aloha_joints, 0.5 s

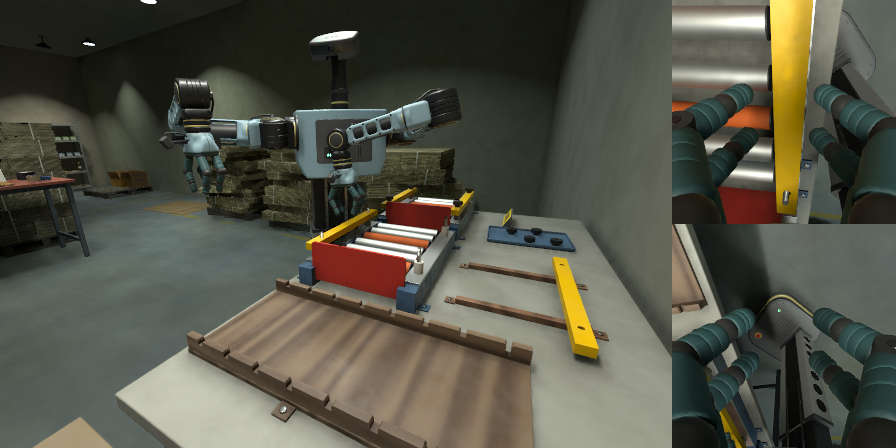R joints 81 100 -64 122 -79 104 -16, 332 -420 260, 0 0 -100, -78 -63 0, 39, tips 19 -28 131, 19 28 131, -19 28 131, -19 -28 131. L joints 102 4 -101 127 -87 81 -10, 226 -22 145, 7 8 -99, -67 -73 -11, 42, tips 19 28 131, 19 -29 131, -19 -28 131, -19 28 131. Torso joints 809. Base. Camera 1154 -250 379, -94 19 -28, 20 98 -3
[1.780, 0.065, -1.754, 2.222, -1.520, 1.418, -0.178, 0.37, 0.019, 0.028, 0.131, 0.019, -0.029, 0.131, -0.019, -0.028, 0.131, -0.019, 0.028, 0.131, 1.421, 1.748, -1.121, 2.132, -1.386, 1.808, -0.271, 0.35, 0.019, -0.028, 0.131, 0.019, 0.028, 0.131, -0.019, 0.028, 0.131, -0.019, -0.028, 0.131, 0.809, 0.000, 0.000, 0.000]

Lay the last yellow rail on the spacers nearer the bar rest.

[1.782, 0.059, -1.754, 2.219, -1.519, 1.422, -0.176, 0.37, 0.019, 0.028, 0.131, 0.019, -0.029, 0.131, -0.019, -0.028, 0.131, -0.019, 0.028, 0.131, 1.421, 1.750, -1.122, 2.132, -1.386, 1.807, -0.273, 0.35, 0.019, -0.028, 0.131, 0.019, 0.028, 0.131, -0.019, 0.028, 0.131, -0.019, -0.028, 0.131, 0.809, 0.050, -0.044, 0.000]
